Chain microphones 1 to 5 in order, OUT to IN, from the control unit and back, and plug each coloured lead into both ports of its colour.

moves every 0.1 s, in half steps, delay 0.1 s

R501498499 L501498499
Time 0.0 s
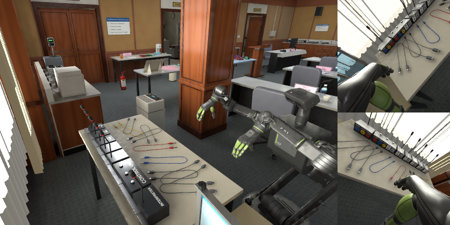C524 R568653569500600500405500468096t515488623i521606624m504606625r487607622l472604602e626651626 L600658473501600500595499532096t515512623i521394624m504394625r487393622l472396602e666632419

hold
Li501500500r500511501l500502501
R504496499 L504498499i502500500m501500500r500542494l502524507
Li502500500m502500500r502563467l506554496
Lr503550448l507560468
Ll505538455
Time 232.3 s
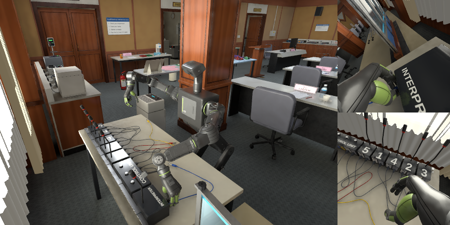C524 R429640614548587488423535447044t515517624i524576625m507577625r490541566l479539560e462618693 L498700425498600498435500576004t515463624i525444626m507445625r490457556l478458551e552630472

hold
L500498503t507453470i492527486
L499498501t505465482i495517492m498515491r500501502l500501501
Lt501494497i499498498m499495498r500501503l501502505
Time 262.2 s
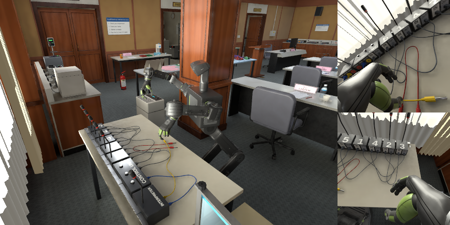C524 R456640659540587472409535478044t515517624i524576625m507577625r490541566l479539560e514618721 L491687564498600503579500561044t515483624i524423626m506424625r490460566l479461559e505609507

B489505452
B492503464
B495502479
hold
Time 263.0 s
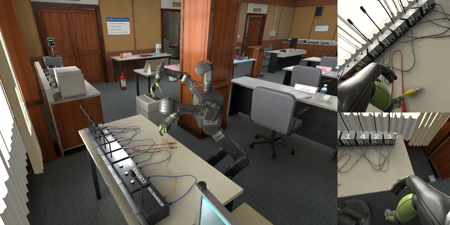C524 R473640675535587466407535493044t515517624i524576625m507577625r490541566l479539560e541618727 L492689576499600503588500547044t515483624i524423626m506424625r490460566l479461559e496611518

L504542501
L503524500
hold
hold
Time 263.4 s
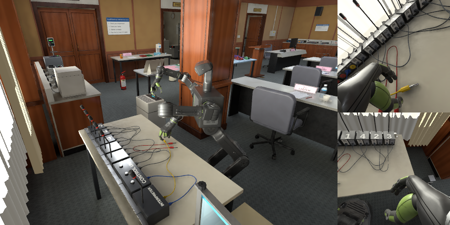C524 R473640676535587466407535493044t515517624i524576625m507577625r490541566l479539560e541618727 L492699577499600503589500546044t515483624i524423626m506424625r490460566l479461559e494618521

hold
L500498500501502501500t500489500i500511500m500511500
L499500501t500496500i500503500m500502500
L499500501500504500500t500497500i500504500m500504500
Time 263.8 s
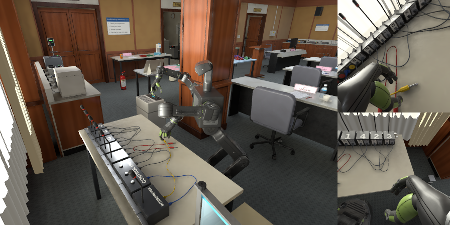C524 R473640676535587466407535493044t515517624i524576625m507577625r490541566l479539560e541618727 L492699577498600503589500546034t515478624i524429626m506429626r490460566l479461559e494618521

L499502501500504500500t500497500i500505500m500505500
L499502501t500497500m500506500
L500500503501502501500t500496500
L501500501i500503499m500502499
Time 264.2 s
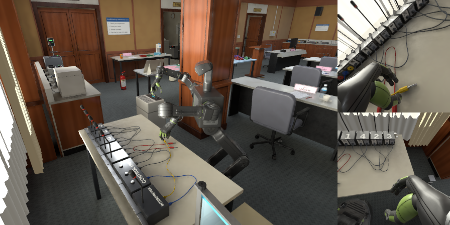C524 R473640676535587466407535493044t515517624i524576625m507577625r490541566l479539560e541618727 L491700578499600503590500544026t515475624i524434626m506434626r490460566l479461559e494618521

L500502500500502500500t500491498i499505498m500505498r500500498l500500499
L501512499t500498499i500501499m500502499r500501500l500500501
L501524499t500493498i500503499m500503499r500500498l500500499
L501528499t500503501i500497501m500497501r500500501l500500501
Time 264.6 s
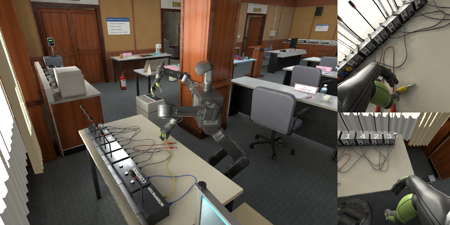C524 R473640676535587466407535493044t515517624i524576625m507577625r490541566l479539560e541618727 L491702578498600503590500543017t515469623i523437624m506437624r490460566l478461559e494619522

L501526499i500497501
L501518499
L501510499l501500500
L501504499
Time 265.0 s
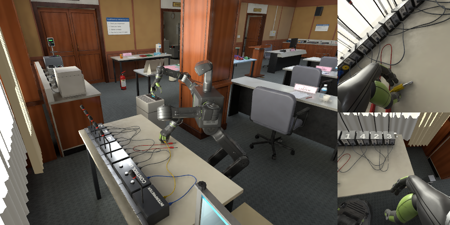C524 R473640676535587466407535493044t515517624i524576625m507577625r490541566l479539560e541618727 L491707578498600504590500543022t515471624i523435625m506435625r490460566l478461560e493623523

hold
hold
Lt500495500i500505500m500504500
hold
Li500505500m500505500
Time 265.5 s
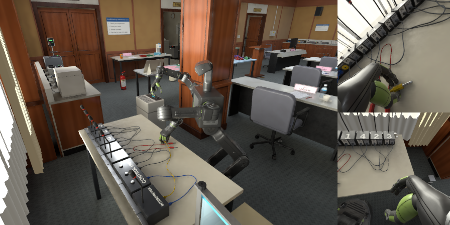C524 R473640676535587466407535493044t515517624i524576625m507577625r490541566l479539560e541618727 L491707578498600504590500543016t515468624i524438625m506437625r490460566l479461559e493624523

Lt500496500i500505500m500504500
Li500505500m500504500
Lt500501500i500503500m500505500
Lt500496499i500502499m500501499
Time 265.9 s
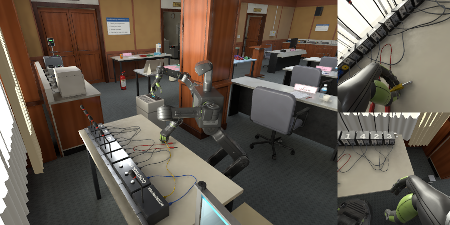C524 R473640676535587466407535493044t515517624i524576625m507577625r490541566l479539560e541618727 L491707578498600504590500543011t515468625i524442626m506441626r490460566l479461559e493624523

Lt501488496i499504498m500503498r500500497l500500498
Lt502481494i499506497m500505497
Li498507497m499507497r500500497l501500497
Li498509497r500500497
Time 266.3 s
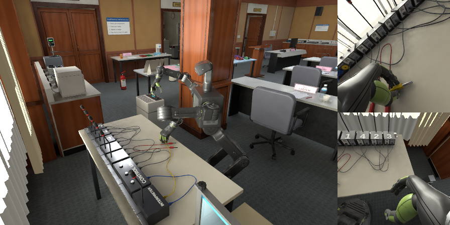C524 R473640676535587466407535493044t515517624i524576625m507577625r490541566l479539560e541618727 L491707578498600504590500543008t515465624i524442625m506441625r490460563l479461557e493624523

Lt501488496i498508498r500500497l501499498
Lt501490497i499507498m500505498r500500497l500500498
Lr500500497l500500498
Ll500500498
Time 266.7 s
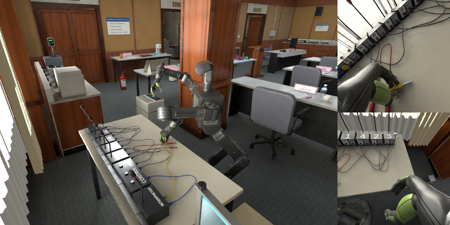C524 R473640676535587466407535493044t515517624i524576625m507577625r490541566l479539560e541618727 L491707578498600504590500543008t515465624i524442625m506442625r490460560l479460554e493624523

L503498497r500499497l500499498
L501480487
L500456475500498500500
L497440455500478500500r500499499l500499499
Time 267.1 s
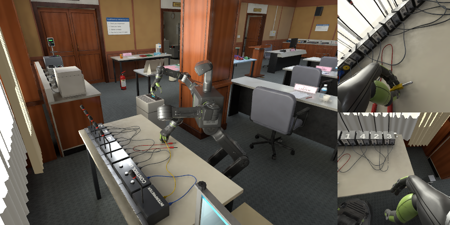C524 R473640676535587466407535493044t515517624i524576625m507577625r490541566l479539560e541618727 L491703576498600503590500543008t515465624i524442625m506442625r490459557l479459552e494620520

L496438436501452501500
L496448422500438500500t502487496r499499499l500499499
L495464412501432499500t502486495i498508497m500506497r499499499
L494480405500430500500t502484495i498509497m500507497e530482445
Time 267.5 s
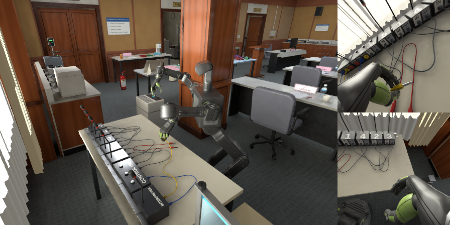C524 R473640676535587466407535493044t515517624i524576625m507577625r490541566l479539560e541618727 L490693562497600503569500572008t515465624i524442625m506442625r490458556l478458551e498615511

L494492402500430500500r500499499e533472454
L494498405500430500500e534482449
L494500405499430499500
L494500402499432499500t501489496i499507497m500505498r500499500
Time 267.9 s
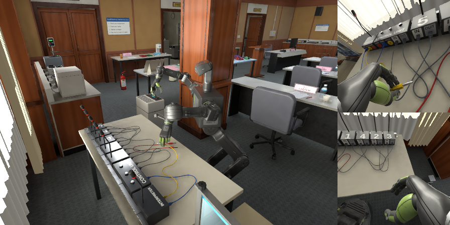C524 R473640676535587466407535493044t515517624i524576625m507577625r490541566l479539560e541618727 L488691541496600502523499597008t515465624i524442626m506442625r490457556l478458551e506611499

L494498402500432500500t501490496m500504498
L492500404500432500500
L489504404499430499500i499506498
L486512407499430499500
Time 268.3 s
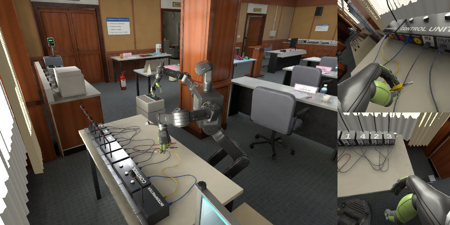C524 R473640676535587466407535493044t515517624i524576625m507577625r490541566l479539560e541618727 L486692520496600500471499596008t515465624i524443625m506442625r490457556l478458551e515614487

L482520411499434501500t502488496m500505498e523514478
L479528416499448501500t502486496i498507498
L475530429500466500500t502485495i498508497m499506497
L479530445500482500500t502484495i498509497m499507497
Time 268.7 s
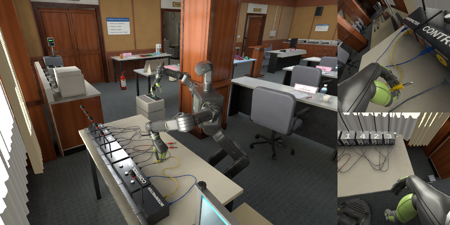C524 R473640676535587466407535493044t515517624i524576625m507577625r490541566l479539560e541618727 L481697502497600498433499574008t515465624i524442625m507441625r490457556l478458551e521618481

L483524463e501520496
L492512480e500516497
hold
hold
